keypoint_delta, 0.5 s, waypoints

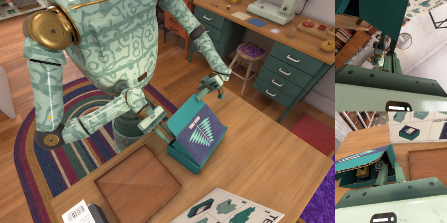R 4 616 345, 66 54 -52, -63 3 -78, 20. L 124 559 501, -63 1 -78, 45 -81 -37, 2. Base. Camera 746, 0 79 61, 100 0 0

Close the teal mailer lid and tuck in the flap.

R485466433487536540490542538 L500501500497503502501496498 B500500500
